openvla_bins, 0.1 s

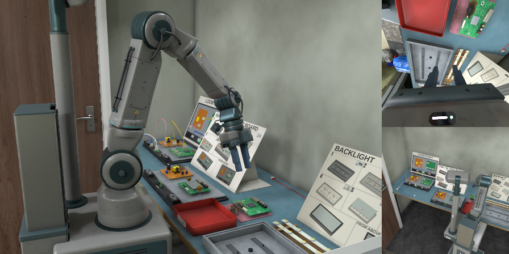R 170 128 1160, 23 97 -3, 73 -16 66, 35. Base. Camera 1431, 0 -97 -23

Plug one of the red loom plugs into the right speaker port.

128 128 128 128 128 128 81 131 128 133
